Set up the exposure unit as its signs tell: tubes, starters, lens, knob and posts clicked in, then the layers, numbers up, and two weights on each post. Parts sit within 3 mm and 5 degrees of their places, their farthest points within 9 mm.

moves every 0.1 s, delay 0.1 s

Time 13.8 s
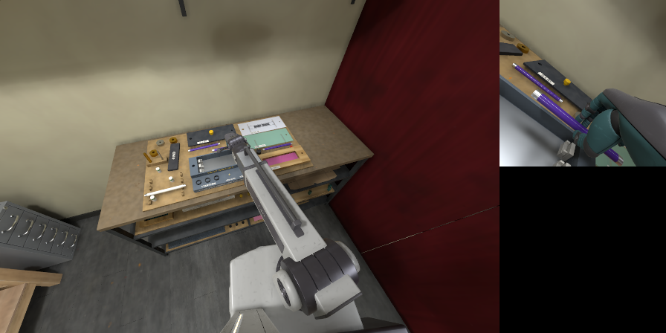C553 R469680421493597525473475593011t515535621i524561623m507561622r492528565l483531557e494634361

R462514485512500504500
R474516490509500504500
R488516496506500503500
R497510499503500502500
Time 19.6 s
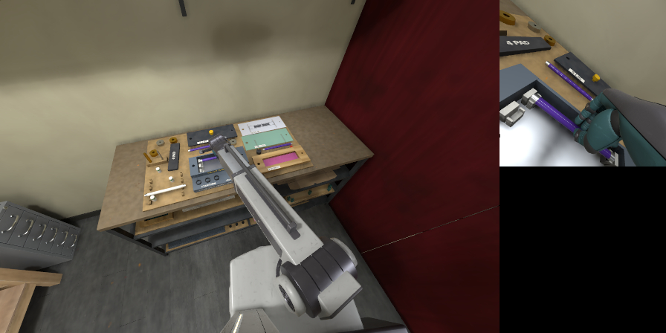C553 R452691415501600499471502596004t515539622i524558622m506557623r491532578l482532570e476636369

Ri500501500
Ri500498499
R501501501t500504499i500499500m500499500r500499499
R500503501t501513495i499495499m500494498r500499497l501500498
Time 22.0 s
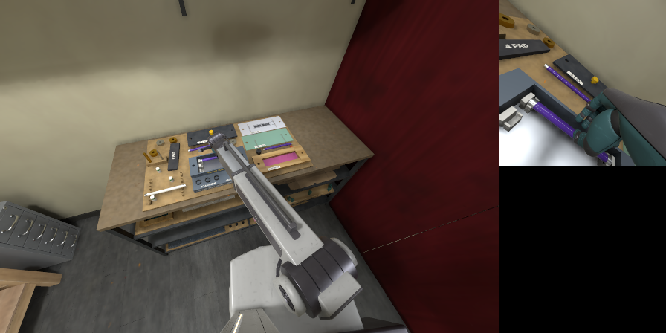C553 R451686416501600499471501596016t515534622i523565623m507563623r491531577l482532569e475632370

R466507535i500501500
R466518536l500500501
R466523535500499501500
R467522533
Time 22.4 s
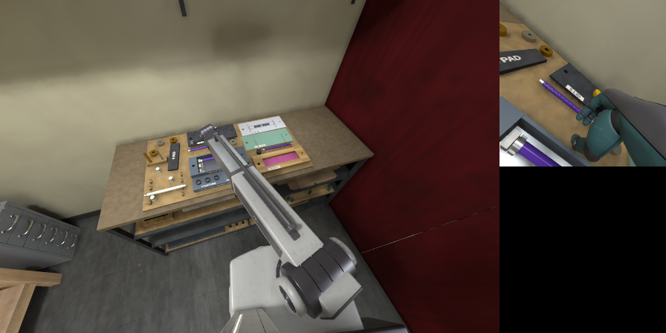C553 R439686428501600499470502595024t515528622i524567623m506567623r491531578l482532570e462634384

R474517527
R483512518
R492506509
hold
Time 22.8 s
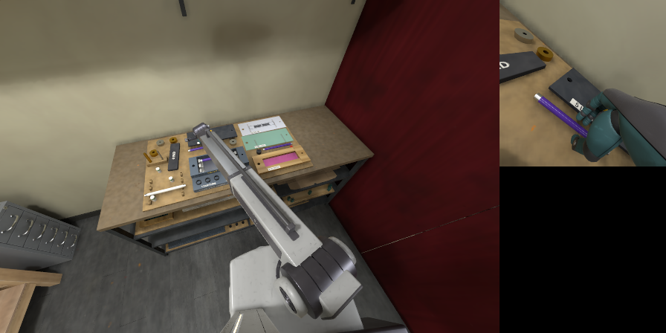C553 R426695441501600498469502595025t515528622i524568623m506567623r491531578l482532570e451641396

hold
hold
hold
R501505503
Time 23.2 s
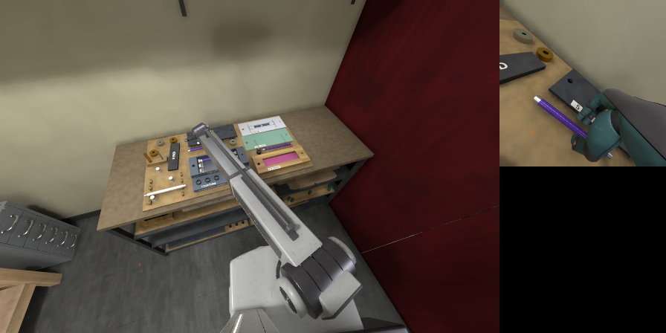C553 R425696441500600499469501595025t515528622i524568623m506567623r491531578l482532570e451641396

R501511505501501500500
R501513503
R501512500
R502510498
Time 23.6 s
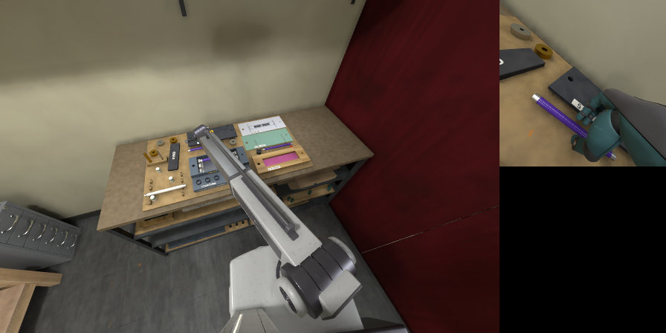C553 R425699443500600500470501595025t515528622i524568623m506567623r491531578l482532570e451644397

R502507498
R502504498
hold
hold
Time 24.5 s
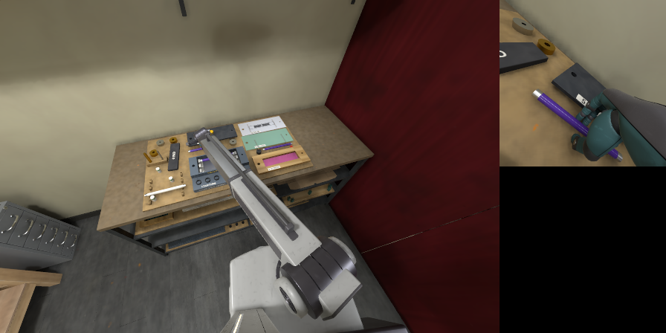C553 R426703442500600500470501595021t515530622i524565623m506565623r491531578l482532570e451647396

Rt500504500i500495499m500495500
hold
Rt500499500i500499500m500499500
Rt501506498i499501500m500497498r500500499
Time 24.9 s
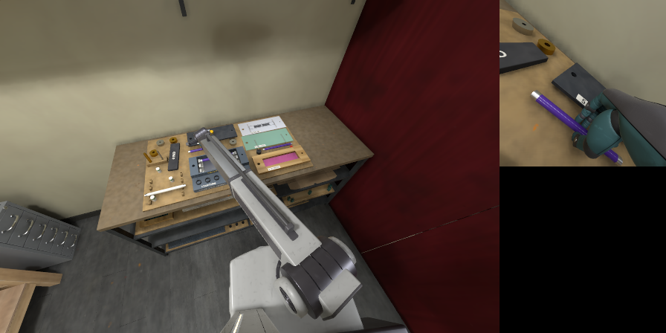C553 R426703442500600500470501595014t515532622i524561622m506561623r491531578l482532570e451647396

Rt501513495i499498499m500494497r500499496l501499497
Rt502519493i498494498m499491496l502499496
Rt502517493r500499496
Rt501515494i499493498r500499496l502500496
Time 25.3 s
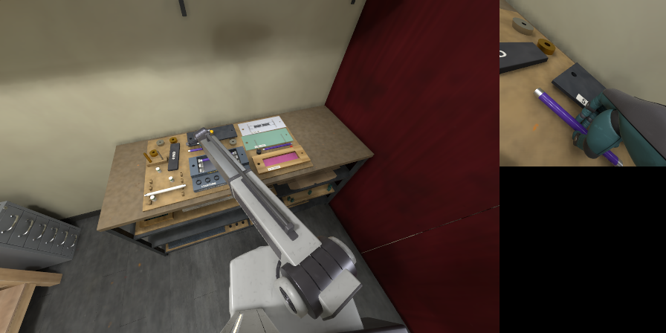C553 R426703442500600500470501595012t516534621i523562622m507560623r491531576l482532569e451647396

Rr500499496l502500496
Rt501514495r500499496
Rr500499496l501499496
R500496501
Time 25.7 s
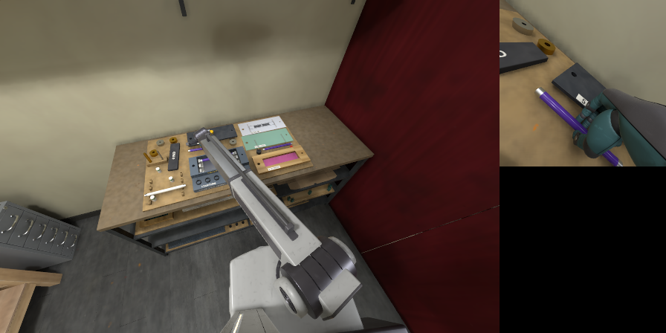C553 R426703442500600500470500595011t516535621i523562622m506560623r492530572l484531563e451647396

R500488501r500499496l500500497
R502478498498500499500t500515494r500499496l500500498
R506469494494500498500
R512468486491500497500r500500496l500500498
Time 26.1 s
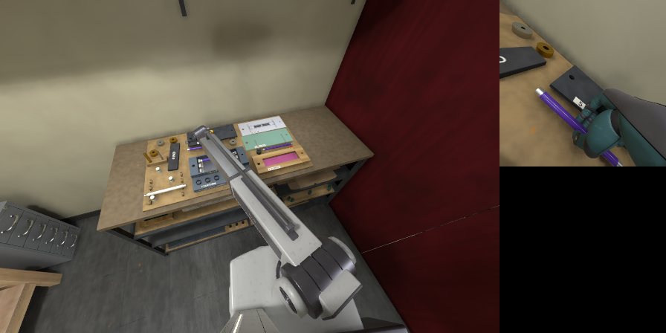C553 R426698441501600499470502595011t516535621i523562622m506560623r492528568l484531559e451643396

R520473475490500497500
R526481467490500497500
R529487464490500497500
R529489463491500497500m500491496r500501497
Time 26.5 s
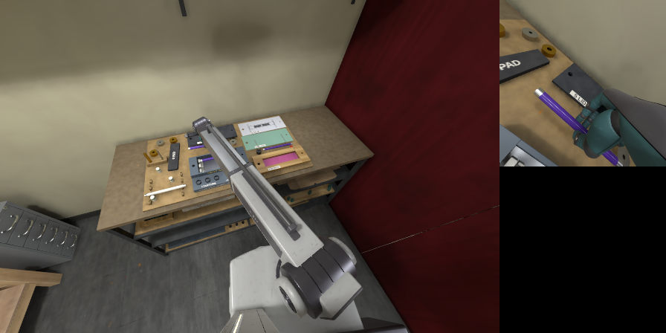C553 R434687431505599485470516594011t515535621i523561622m506560623r492528565l483531557e456630392

R529490462491500497500
R530491461490501497500
R529491462490501497500
R528497465489500496500
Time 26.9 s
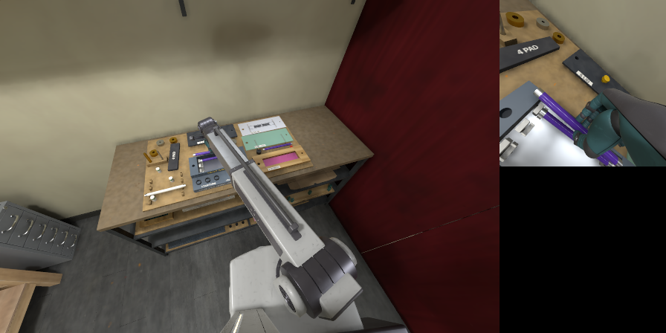C553 R446682414509596473472529592011t515535621i523561622m506560623r492529564l483531556e466624382

R526508468488500496500
R519516476489500497500
R510519488492500498500
R504516497496500498500
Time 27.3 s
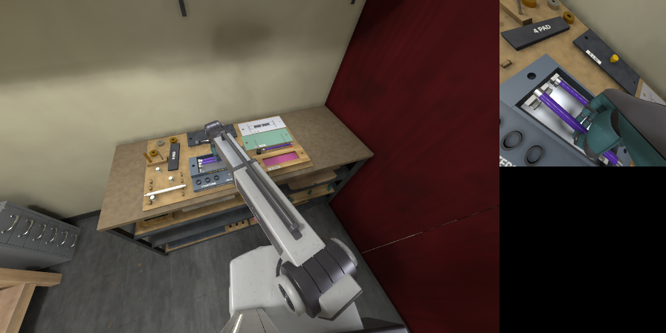C553 R456684400513590458474544586011t515535621i523561622m506560623r492529564l483531556e473625376

R502508500498500499500t500514495
R501501501
hold
hold
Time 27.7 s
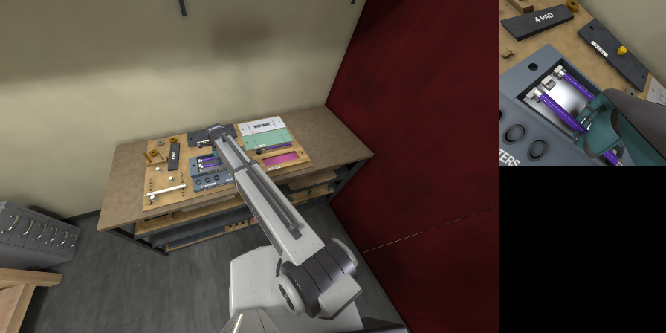C553 R457688399514588455475547584011t515534621i523561622m506560623r492529564l483531556e473628377

R500501501
R500502502499500501500
R500502502
R500502502
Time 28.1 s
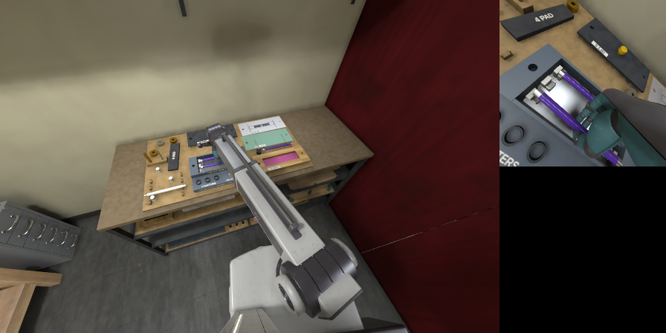C553 R457689399514588454474548584011t515534621i523561622m506560623r492529564l483531556e473629378

R500505502
R501508501
R501510501
R501510501
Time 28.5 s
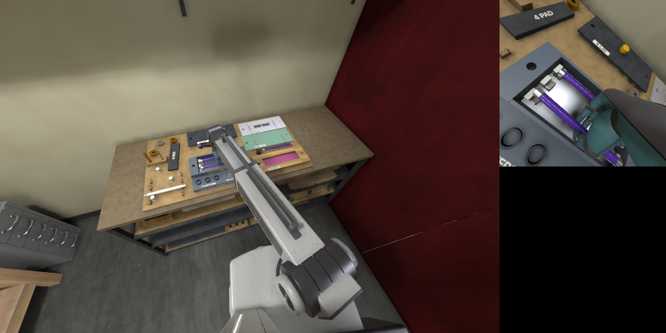C553 R457691399514588454474548584011t515534621i523561622m506560623r492529564l483531556e473631379

R501510501
R501508500
R501505500
hold
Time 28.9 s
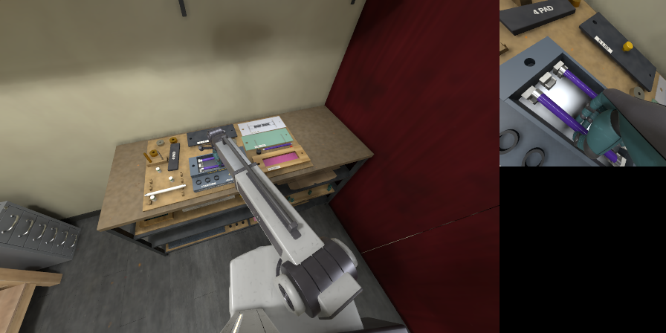C553 R457695399514588454474548584011t514533621i523560622m506559622r492529564l483531556e473634379

Rt501516494i500496500
hold
Rt501513496i500498500m500495498r500500499
Rt500504499i500499499m500498499
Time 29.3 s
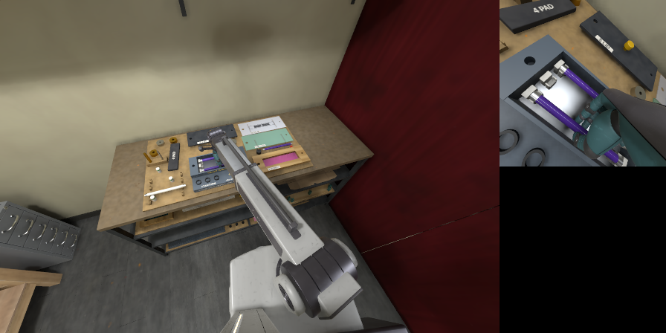C553 R457695399514588454474548584011t514533622i523559622m506559622r492529564l483531556e473635379

Rt500499500i500500499m500501500r499500500
Ri500501500r499500500
Rm500501500r500500499
Rt500500499i500502500m500501500r500500499
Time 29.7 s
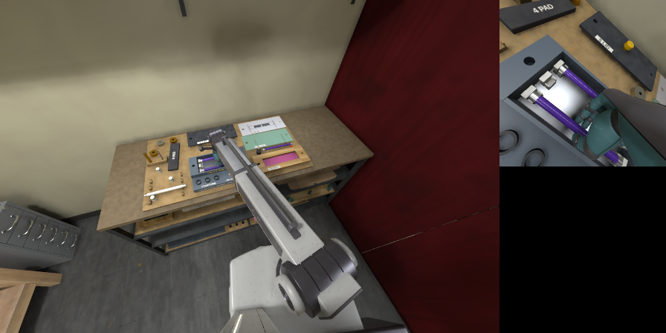C553 R457695399514588454474548584015t514530622i523560622m506560622r492529564l483531556e473635379

Rt500498500i500504500m500503500
Ri500502500
Rt500498500
Ri500501500m500503500r500500503l500501504
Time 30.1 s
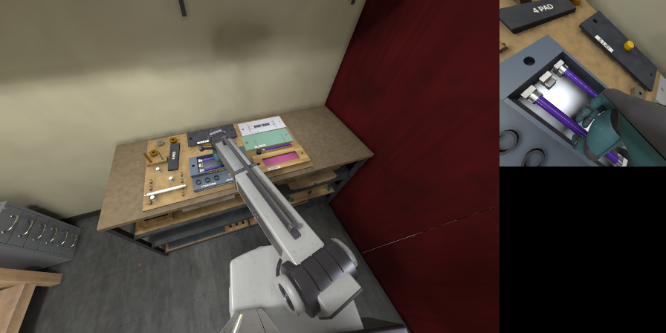C553 R457695399514588454474548584019t514529622i523563622m506562622r492529564l483531556e473635379

R501499501t501499500i500502501m500503501r500501507l500500505
R500494502501499501500i500503501m500503501r499501505l500501510
R500490503502500501500i500503500r499500506l500500505
R501491501507500502500i500502500r499501507l500500506
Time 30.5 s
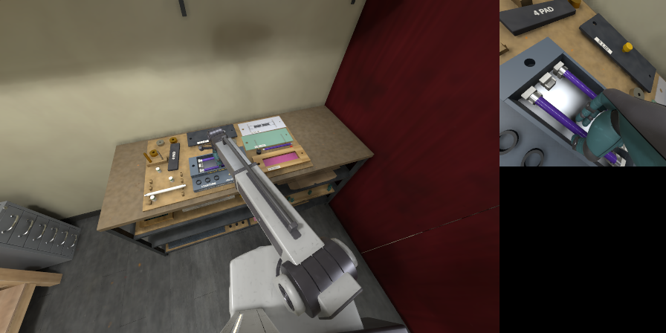C553 R456694400513588455473547584023t515528622i524565623m506566623r492530570l483531563e473634378

R502494498513500504500m500501500r500501506l500500505
R502495495517500505500r500501503
R503496494518501506500r500501502
R503496494518501506500l500501502
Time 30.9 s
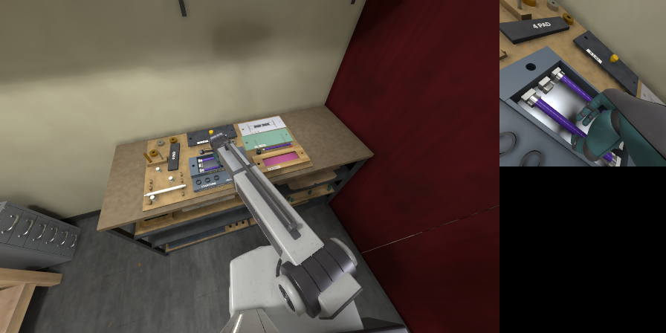C553 R457692400509595470472531591024t515528622i524567623m506567623r492530577l482531568e476632369

R503497495517501505500
R503498496514500504500
R502499497510500503500l500501502
R501500498
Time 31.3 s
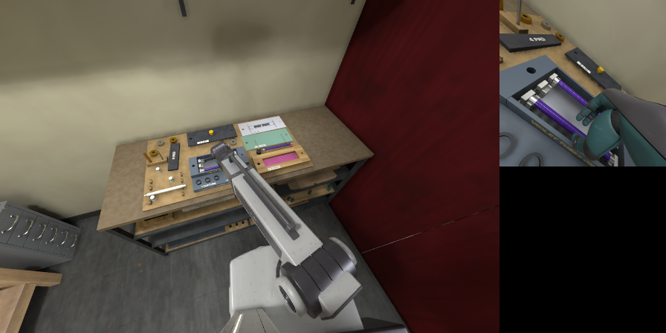C553 R457690398501600496471504596022t515530621i524567623m506567623r491531578l482531569e481634355

Rt500496501l500501501
R501501500500500500500
Rt500495501
Rt500498501i500498500m500498500
Rt500502501i500494500m500494500
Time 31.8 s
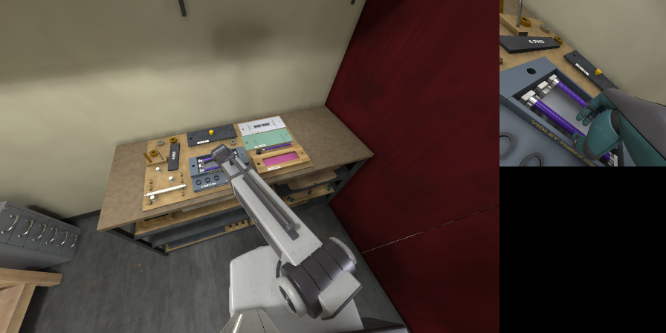C553 R457690398501600499471501596021t515531621i524567623m506567623r491531578l482532570e482635352

hold
R501501501t500503500i500494499m500494499
Rt500504500i500496499m500494500
Rt500504500i500496499
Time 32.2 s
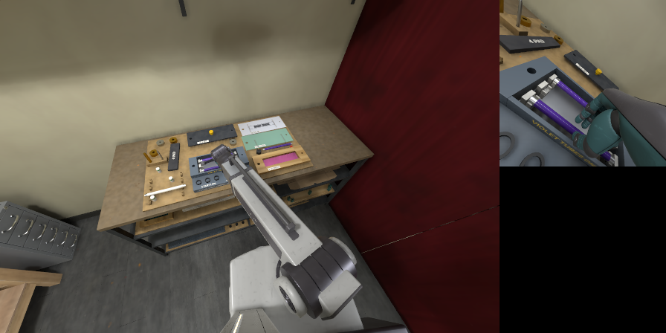C553 R457690398501600499471502596012t515533622i524560622m506560623r491531578l482532570e482635352

Ri500499500
Rt500504500i500501500
Ri500501500
Ri500498500
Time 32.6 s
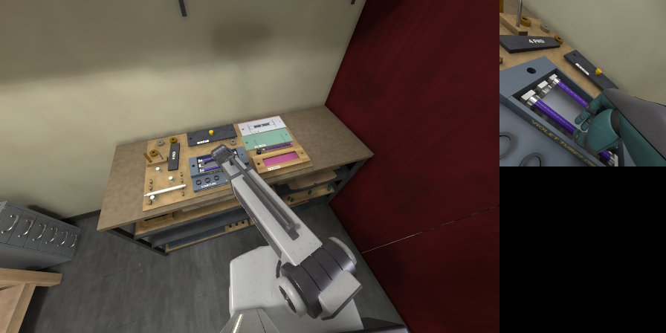C553 R457690398501600499471502596005t515538622i524559622m506557623r491531578l482532570e482635352

R501501501t500505498i500497499m500496498r500500499l501500500
R501504500t499500500i500504501m500499500l500500501
R501508499t500499500i500502500
R501510499t500498501m500502501l500500501
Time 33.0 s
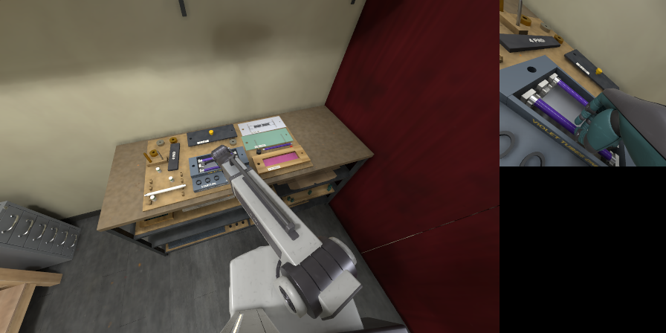C553 R457691398501600499471502596000t515541621i524557622m506554622r491531578l482532570e482636352

R501512500i500499500
R502515500500500500500t500499500
R502517499
R502517499i500499500m500502501
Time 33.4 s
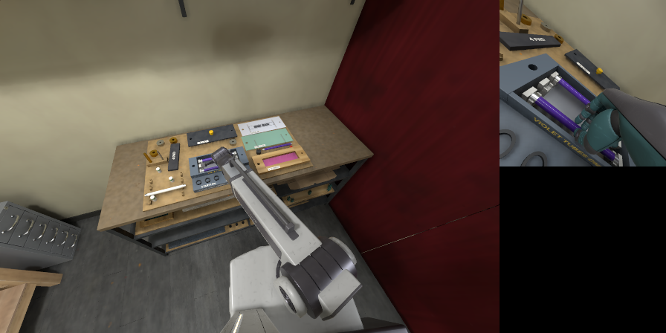C553 R457693398500600500471500596004t515539621i524559622m506556622r491531578l481532571e481638352

Rt501506498m500498499l501500499
Ri499498500r500499497l501500498
Rl501500497
Rr500499497
R501516500
R501517500r500500498
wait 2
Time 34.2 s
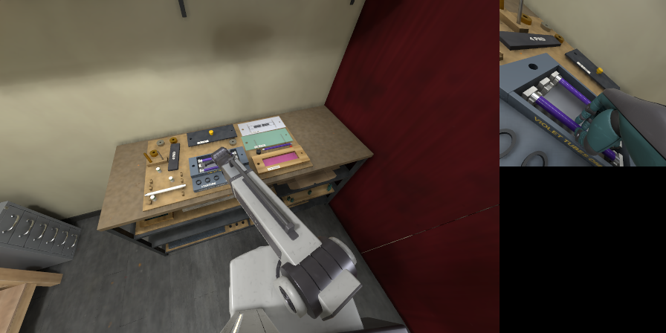C553 R457694399500600500471500596003t515540620i523559622m506557621r492531575l482532567e481639353

R502508500t500503500i500499500m500499501
R502498500t500501500i500501500m500501500r500500501
R503486501t500499500
R508477503i500501500
R523479510t500494501i500503501m500504501l500500501
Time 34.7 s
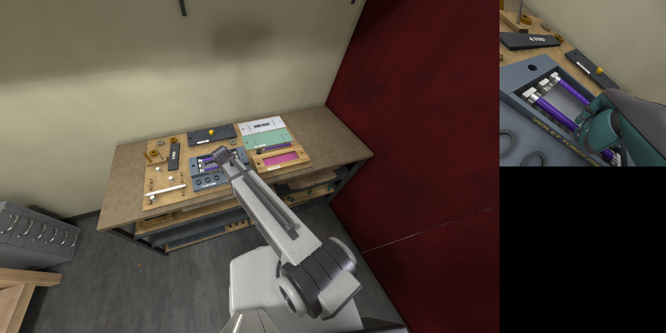C553 R457692398501600499471501596003t515540621i523560622m506557621r492531575l482532567e482636352

R539490519t500491501i500506500m500508501r500500501l500500502
R547497524500501500500t500491501r500501502
R547500525m500505501l500501502
R547501525l500501502
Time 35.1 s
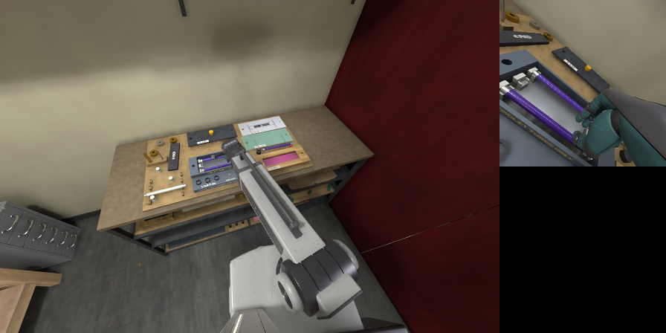C553 R472685404500600499472501596017t515533621i523565623m506564622r492531577l482532568e494631357

R549501525
R548501524t500499501i501500500
R548501524500501500500
R548501525
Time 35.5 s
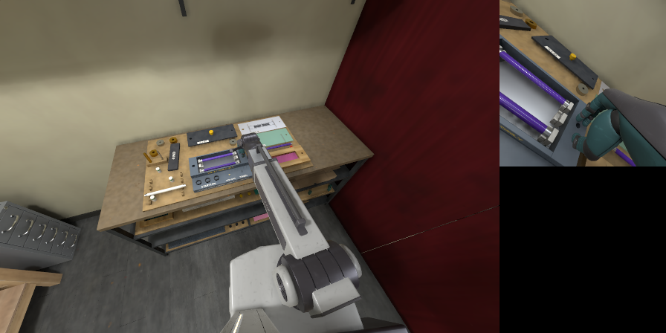C553 R492685414500600499472501596021t515530622i523566623m506566623r492532578l482532570e510632366

R548501525
R548501524
R548501524
R547500524
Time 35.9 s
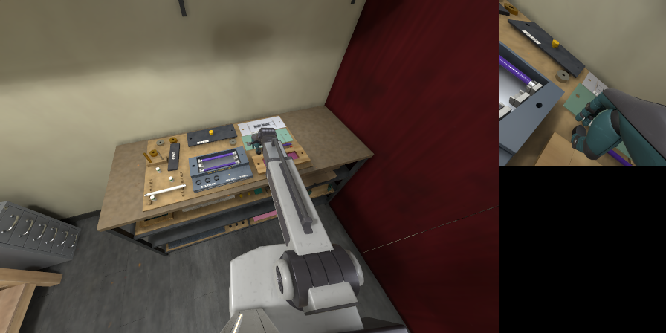C553 R513686425500600499472501596021t515529622i524566623m506566623r492532578l482532570e527632375

R547500525
R547501525
R547503524500501500500
R543511522
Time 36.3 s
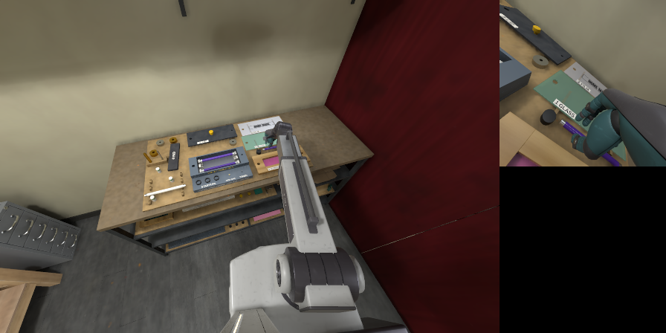C553 R533686435500600499472501596021t515529622i524566623m506566623r492532578l482532570e544632385

R537519519
R523523512501501499500
R510522505
R502513501
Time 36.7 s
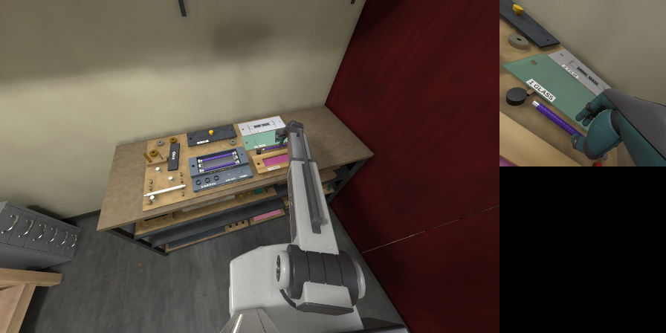C554 R552697443500600499472501596021t515529622i524566623m506566623r492532578l482532570e560643394

R500504500
R500500500500500500500
hold
R500501501
R499505502
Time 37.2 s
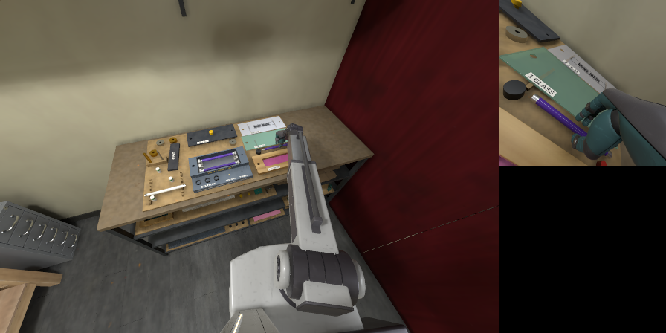C554 R552701443500600499473501596021t515529622i524566623m506566623r492532578l482532570e560646394

R498510502
R499512501
R500512499
R501510498
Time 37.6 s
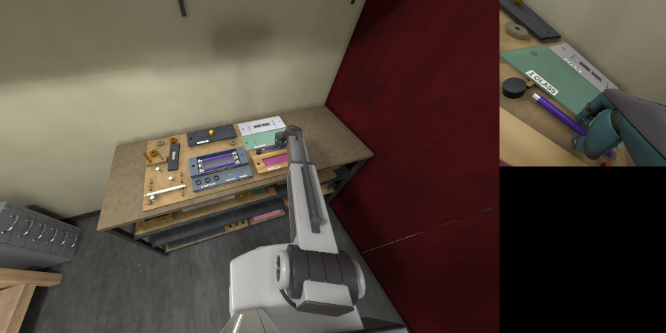C554 R552704444500600499473501596021t515529622i524566623m506566623r492532578l482532570e560649394

R501507497
R501504498
hold
Rt500498500
